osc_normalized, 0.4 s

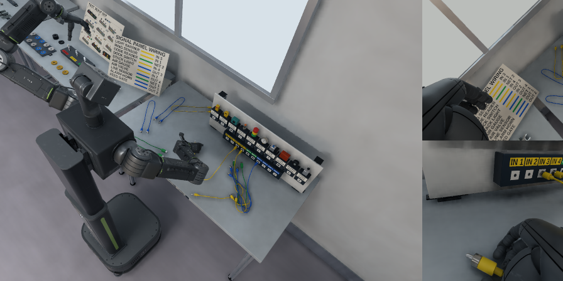R 558 -113 0, 41 42 -81, 71 -70 0, 14, tips 14 21 91, 14 59 92, 5 37 62, -8 34 56, -18 33 49. L 289 445 587, 0 0 -100, -100 0 0, 81, tips 13 10 103, 18 -89 104, 3 -90 105, -11 -90 102, -24 -88 86. Base. Camera -246 -717 1390, 52 32 -79, 65 -75 13

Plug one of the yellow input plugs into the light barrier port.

[-0.064, -0.064, 0.125, 0.000, 0.000, 0.000, 0.65, 0.000, 0.000, 0.000, 0.000, 0.000, 0.000, 0.000, 0.000, 0.000, 0.000, 0.000, 0.000, 0.000, 0.000, 0.000, 0.002, 0.002, -0.001, 0.000, 0.000, 0.000, -1.00, 0.000, 0.000, 0.000, 0.000, 0.000, 0.000, 0.000, 0.000, 0.000, 0.000, 0.000, 0.000, 0.000, 0.000, 0.000, 0.000, 0.000, 0.000]
